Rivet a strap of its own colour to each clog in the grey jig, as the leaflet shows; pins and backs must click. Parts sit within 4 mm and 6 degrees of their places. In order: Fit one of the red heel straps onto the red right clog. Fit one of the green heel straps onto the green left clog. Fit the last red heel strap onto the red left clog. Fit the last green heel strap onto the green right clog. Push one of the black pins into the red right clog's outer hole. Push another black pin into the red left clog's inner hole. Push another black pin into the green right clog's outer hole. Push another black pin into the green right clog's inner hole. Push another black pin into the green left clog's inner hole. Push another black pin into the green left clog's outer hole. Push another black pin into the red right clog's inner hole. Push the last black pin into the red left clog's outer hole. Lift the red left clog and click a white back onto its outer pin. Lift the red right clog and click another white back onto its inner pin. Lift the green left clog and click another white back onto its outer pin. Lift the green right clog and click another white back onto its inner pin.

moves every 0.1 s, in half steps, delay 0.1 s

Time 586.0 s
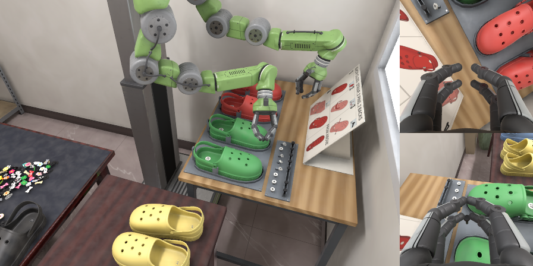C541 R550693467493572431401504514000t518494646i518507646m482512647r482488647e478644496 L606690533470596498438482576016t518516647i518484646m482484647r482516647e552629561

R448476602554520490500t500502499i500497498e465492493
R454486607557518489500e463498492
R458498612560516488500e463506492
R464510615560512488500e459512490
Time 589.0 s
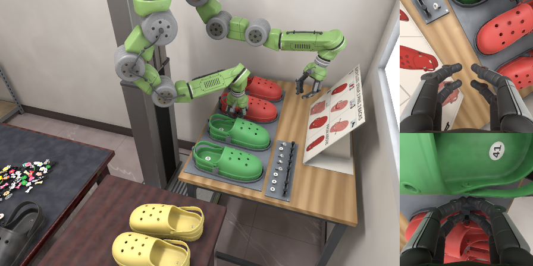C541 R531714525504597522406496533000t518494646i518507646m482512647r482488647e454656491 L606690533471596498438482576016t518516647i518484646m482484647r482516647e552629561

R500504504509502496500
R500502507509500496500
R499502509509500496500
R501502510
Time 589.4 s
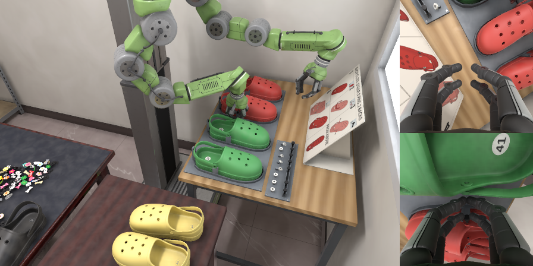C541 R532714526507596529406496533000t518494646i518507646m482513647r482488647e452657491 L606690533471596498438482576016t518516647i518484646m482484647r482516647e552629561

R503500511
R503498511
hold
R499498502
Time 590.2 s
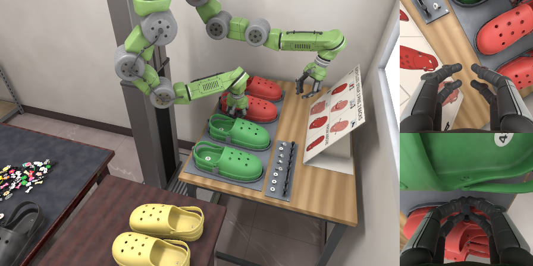C541 R532715528507595530406497534000t518494646i518507646m482512647r482488647e453657491 L606690533471596498438482576016t518516647i518484646m482484647r482516647e552629561

Rt500501499i500497498m500493497r500507497
Rt500496500i500503499m500498498r500502498
Rt500490500i500508500m500503499r500496499
Rt500489501i500510501m500505500r500494500
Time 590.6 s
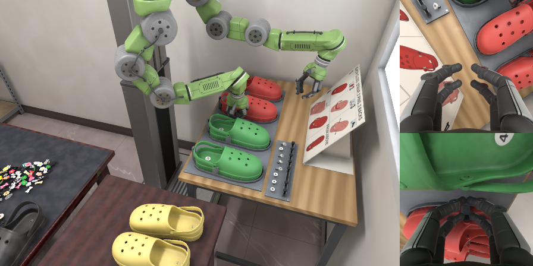C541 R532715528507595530406497534000t518492646i518508645m482513647r482488647e453657491 L606690533471596498438482576016t518516647i518484646m482484647r482516647e552629561

Rm500505500
hold
Rt500499500m500501500r500499500
hold
hold
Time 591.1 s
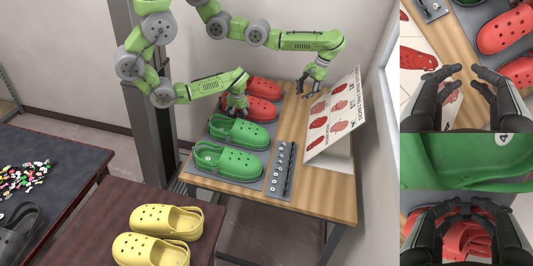C541 R532715528507595530406497534018t518483647i518517647m482518647r482483647e453657491 L606690533471596498438482576016t518516647i518484646m482484647r482516647e552629561

hold
R497490501 L505498531496498500500
R498480499 L513496565491496499500
R499472502 L519496594486494501500
R502466501500502500500t500497500i500503500m500502500r500497500 L524496606486494501500
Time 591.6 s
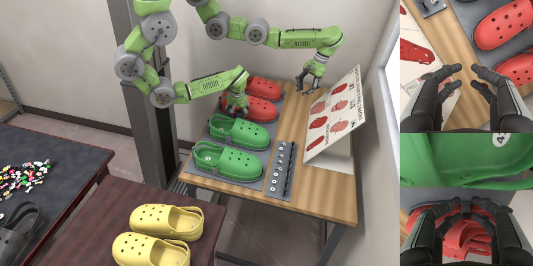C541 R532712528507595530406497534019t518483647i518517647m482517647r482483647e453657491 L608690541471595494436486576016t518516647i518484646m482484647r482516647e552630566

R511466497503508502500 L523496604486494501500
R523468488507516504500t500498500 L520496590486494501500
R540474479509528508500 L514496564491496499500
R555482472513540510500m500501500 L509496540496498500500
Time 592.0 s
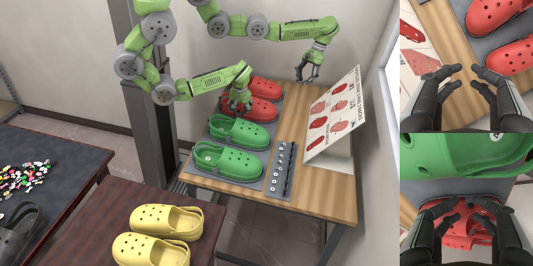C541 R536705527508594533409493541024t518480647i518520647m482519647r482480647e455655491 L613689562471594482433493574016t518516647i518484646m482484647r482516647e554630578

R568488466516550512500 L503498518
R572494463520556514500 L499498506
R569498464522558515500
R564498465522558515500
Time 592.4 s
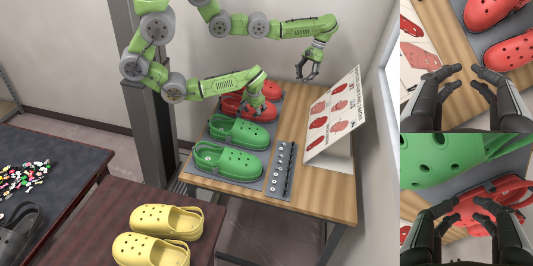C541 R551703520512590541432478570024t518480647i518520647m482520647r482480647e465653492 L615689566471594480432494574016t518516647i518484646m482484647r482516647e555629582

R560496468522558515500
R555496469521558516500
R548498472522556517500
R545498475525556517500
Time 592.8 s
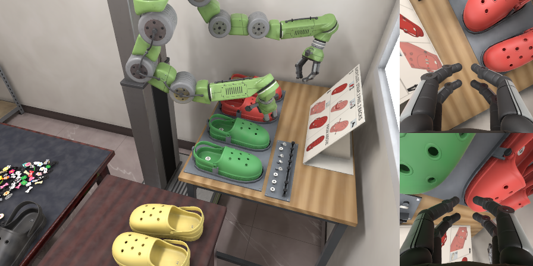C541 R565703513520585548470458586024t518480647i518520647m482520647r482480647e474652491 L614689566471594481432494574016t518516647i518484646m482484647r482516647e555629582

R539500476525556517500
R533500475526554519500
R530498476526554519500
R527498477528554519500
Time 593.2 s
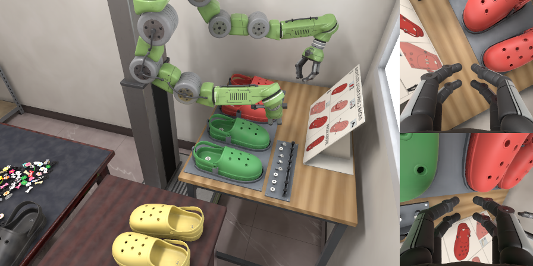C541 R573703509529579554512441580024t518480647i518520647m482520647r482480647e478651488 L614689566471594481432494574016t518516647i518484646m482484647r482516647e555629582

R522500478530552520500
R517500478530552520500
R515500478533550519500
R511500476535548520500
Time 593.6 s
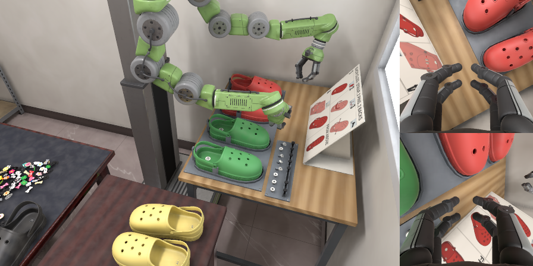C541 R579703504539572557549431553024t518480647i518520647m482520647r482480647e479651487 L614689565471594481432494574016t518516647i518484646m482484647r482516647e555629582

R507502476536548521500
R505502475536548521500
R503504474539544520500
R504504470541542521500
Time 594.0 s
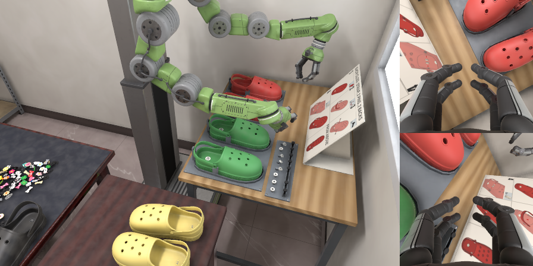C541 R581703499549563560572432512024t518480647i518520647m482520647r482480647e478651485 L614689565471594481432494574016t518516647i518484646m482484647r482516647e555629582

R503506467544540523500
R502506464545538522500
R501508462547536523500
R502510457549534524500
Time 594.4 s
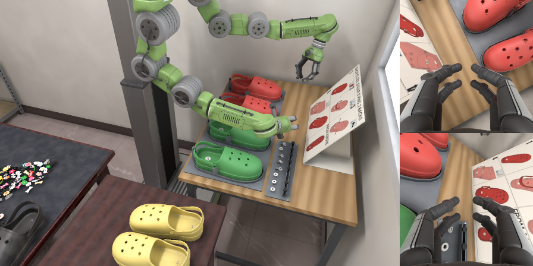C541 R583704492558552563580449469024t518480647i518520647m482520647r482480647e478652483 L614689565471594481432494574016t518516647i518484646m482484647r482516647e555629582

R506510450549530524500
R506512446549526524500
R507510448545520522500
R507508456540516519500
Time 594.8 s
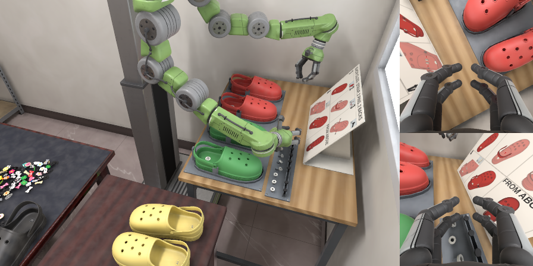C541 R584706481563538567577480439024t518480647i518520647m482520647r482480647e483652477 L614689565471594481432494574016t518516647i518484646m482484647r482516647e555629582

R506506466528512512500
R502504476518506508500
hold
R499498497502502501500
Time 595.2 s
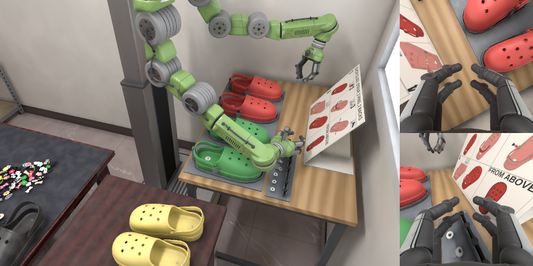C541 R586708474565531570573500432024t518480647i518520647m482520647r482480647e489651470 L614689565471594481432494574016t518516647i518484646m482484647r482516647e555629582

hold
hold
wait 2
L497498498
L498498496
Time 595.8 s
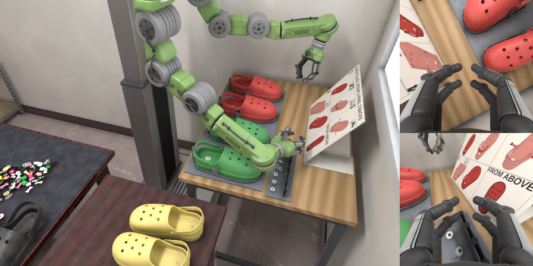C541 R586708474565531569573500431024t518480647i518520647m482520647r482480647e489651470 L614689565471594481432494574016t518516647i518484646m482484647r482516647e555629582

hold
hold
hold
R497506501
R499516502
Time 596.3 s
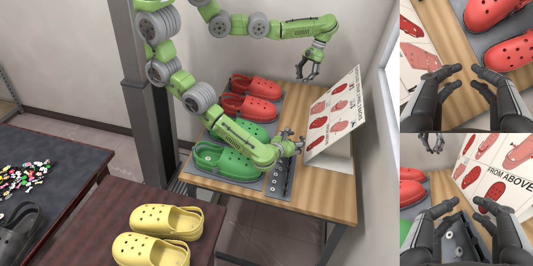C541 R586708474565531569573500431024t518480647i518520647m482520647r482480647e489651470 L614689565471594481432494574016t518516647i518484646m482484647r482516647e555629581

R499522502
R497522501
R497520501
R497516501
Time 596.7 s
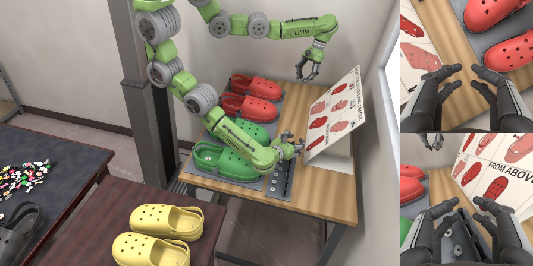C541 R586712475565531569573500432024t518480647i518520647m482520647r482480647e491652469 L614689565471594481432494574016t518516647i518484646m482484647r482516647e555629581

R497512501
R497506501
hold
hold
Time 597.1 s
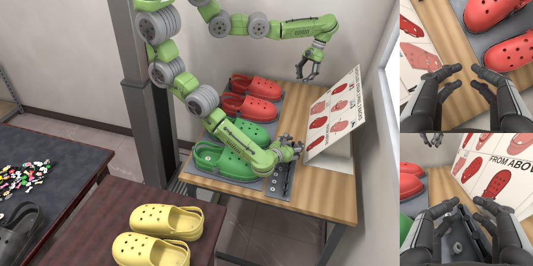C541 R586715475565531569573500431024t518480647i518520647m482520647r482480647e492653468 L614689565471594481432494574016t518516647i518484646m482484647r482516647e555629581

Rt500503500i500497500m500497500r500503500
Rt500505500i500495500m500495500r500505500
Rt500505500i500495500m500495500r500505500
Rt500505500i500495500m500495500r500506500
Rt500505500i500495500m500494500r500506500
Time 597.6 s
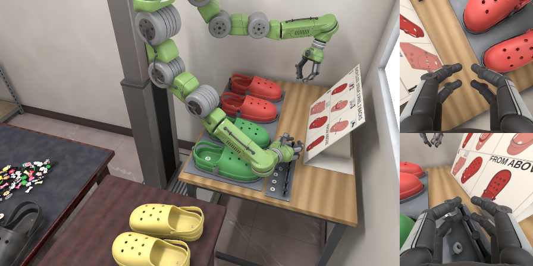C541 R586715475565531569573500431015t518485647i518516647m482516647r482484647e492653468 L614689565471594481432494574016t518516647i518484646m482484647r482516647e555629581

Rt500505500i500495500r500506500
Rt500505500i500495500m500494500r500503500
Rt500505500i500495500m500500499r500501499
Rt500505500i500495500m500500499
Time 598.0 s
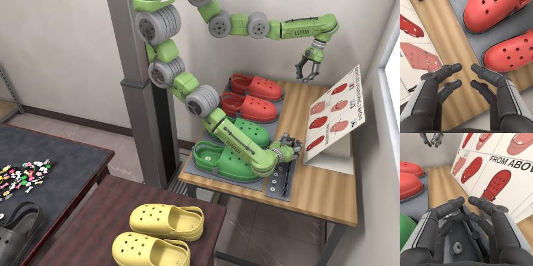C541 R586715475565531569573500431004t518491647i518510647m482513648r482487648e492653468 L614689565471594481432494574016t518516647i518484646m482484647r482516647e555629581

Rt500504500i500495500r500501499
Rt500502499i500496498m500493498r500507498
Rt500505497i500492496m500487496r500512496
Rt500504497i500494496m500489496r500510496
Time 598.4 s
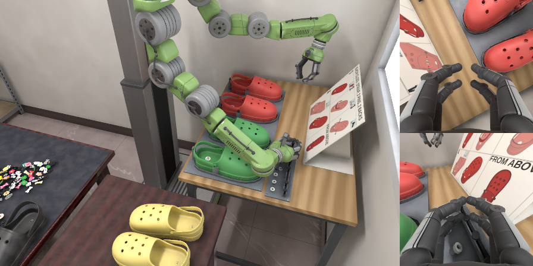C541 R586715475565531569573500431000t518494647i518507647m482513647r482487647e492653468 L614689565471594481432494574016t518516647i518484646m482484647r482516647e555629581

Rt500502499i500497498m500493498r500507498
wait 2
R497490501t500502499
R499482502
R499472502
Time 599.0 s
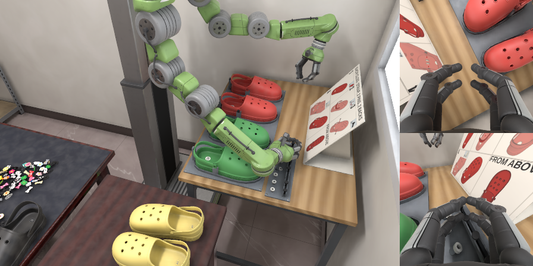C541 R586714475565531569573500431000t518494646i518507646m482512647r482488647e491653468 L614689565471594481432494574016t518516647i518484646m482484647r482516647e555629581

R496466502500498500500
R493458505497494498500
R489454512491490495500r500507497
R482454524485482489500
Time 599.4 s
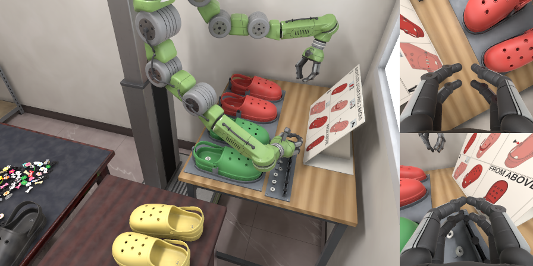C541 R586708475564531570574499433000t518494646i518507646m482512647r482488647e489651470 L614689565471594481432494574016t518516647i518484646m482484647r482516647e555629581

R476454534478474485500
R471456546473464480500
R467458553468458475500
R469464558468454472500
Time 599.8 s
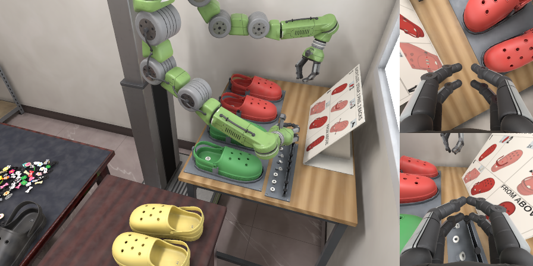C541 R581698482555537575584481448000t518494646i518507646m482512647r482488647e485649474 L614689565471594481432494574016t518516647i518484646m482484647r482516647e555629581

R471468557469452470500
R476472558472452468500
R480476558473452466500
R483482557474452464500
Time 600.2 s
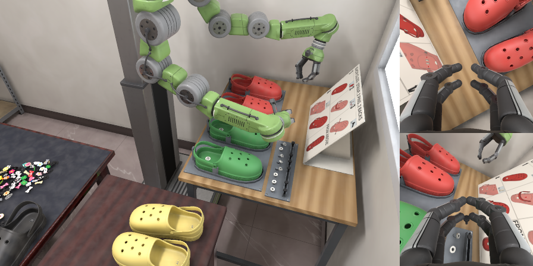C541 R574692494537545581588454485000t518494646i518507646m482512647r482488647e484647478 L614689565471594481432494574016t518516647i518484646m482484647r482516647e555629581

R486484556476452465500
R486486556477452464500
R489488556480452463500
R489492556480452463500
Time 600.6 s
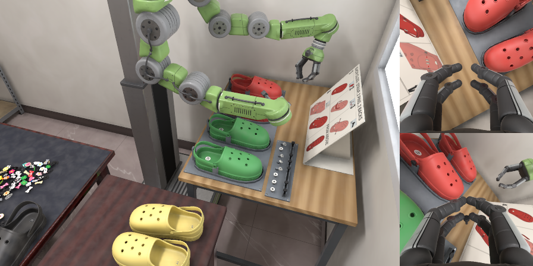C541 R571688507521553582571434524000t518494646i518507646m482512647r482488647e485647482 L614689565471594481432494574016t518516647i518484646m482484647r482516647e555629581

R490494557483452462500
R490498557483452462500
R489500558483454462500
R488502560483454462500
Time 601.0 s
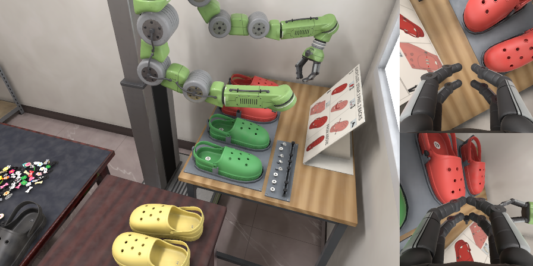C541 R569688519508560580536424554000t518494646i518507646m482512647r482488647e488647485 L614689565471594481432494574016t518516647i518484646m482484647r482516647e555629581

R487502559484452460500 L496498500
R487506559483452462500
R484508560483452462500
R480508562483452465500
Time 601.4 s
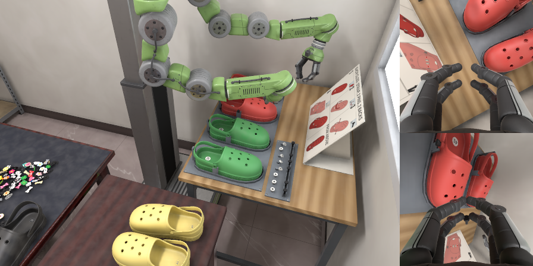C541 R566689532499569572492428569000t518494646i518507646m482512647r482488647e489649490 L614689565471594481432494574016t518516647i518484646m482484647r482516647e555629581

R478510566483450465500
R475514567481450466500
R471516566481450466500
R464516570480450467500
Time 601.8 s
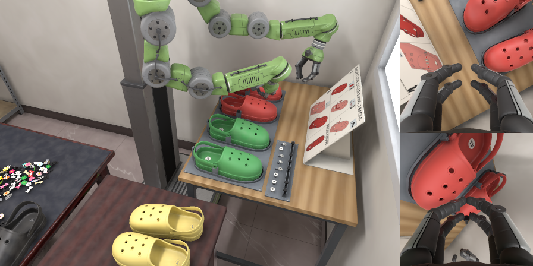C541 R562692545494579561449445566000t518494646i518507646m482512647r482488647e489651496 L614689565471594481432494574016t518516647i518484646m482484647r482516647e555629581

R462518570479450469500
R458522568478454474500
R459524564481458477500
R463526552483466481500
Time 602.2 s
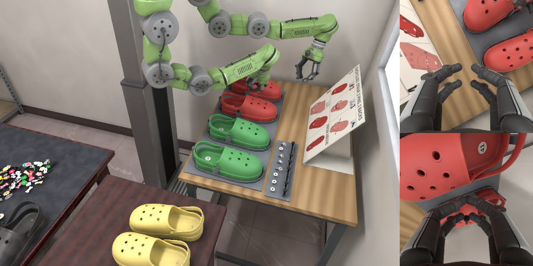C541 R554697560493589545418470548000t518494646i518507646m482512647r482488647e487653504 L614689565471594481432494574016t518516647i518484646m482484647r482516647e555629581

R474526538487476486500
R484522521492486493500
R491516508
hold
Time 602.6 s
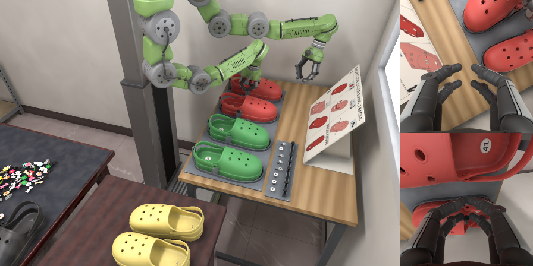C541 R549703569495594534407483533000t518494646i518507646m482512647r482488647e486655508 L614689565471594481432494574016t518516647i518484646m482484647r482516647e555629581

R497502498
hold
hold
R496512500
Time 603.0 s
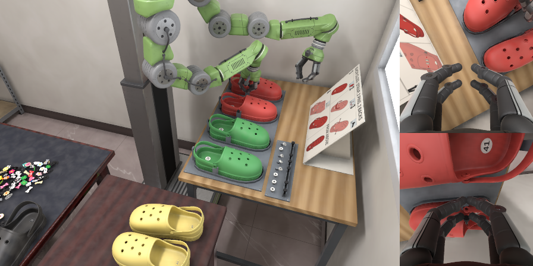C541 R548704569495594534407483533000t518494646i518507646m482512647r482488647e485655508 L614689565471594481432494574016t518516647i518484646m482484647r482516647e555629581

R494524499
R491534499
R491536499501498498500
R491532499
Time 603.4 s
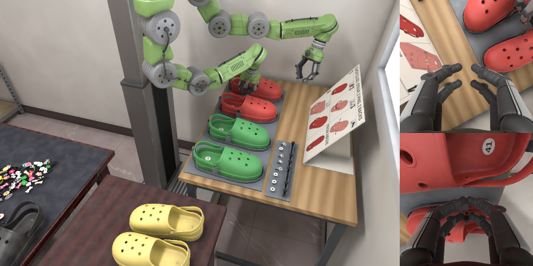C541 R548708569495594534407483533000t518494646i518507646m482512647r482488647e485657508 L614689565471594481432494574016t518516647i518484646m482484647r482516647e555629581

R494522499
R496514500
R497508498
hold
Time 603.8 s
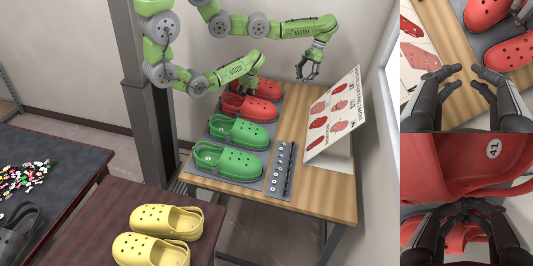C541 R547714569495594535407483532000t518494646i518507646m482512647r482488647e483658508 L614689565471594481432494574016t518516647i518484646m482484647r482516647e555629581

hold
hold
R499498502
R500498504
R500498504
